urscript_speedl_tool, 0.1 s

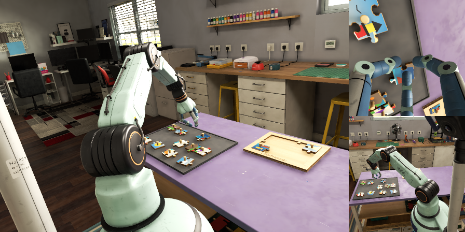R 40 485 1207, 30 94 15, 95 -28 -14, 22, tips 0 -19 146, 17 10 146, -16 9 147. Base. Camera 1379, -4 34 94, 99 13 0

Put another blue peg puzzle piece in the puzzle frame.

speedl(in_tool([0.047, -0.184, -0.032, -0.01, 0.02, 1.19]), a=5)
rq_move(215)
set_thumb([0.000, 0.000, 0.000])
set_index([0.000, 0.000, 0.000])
set_middle([0.000, 0.000, 0.000])
set_base([0.000, 0.000, 0.00])
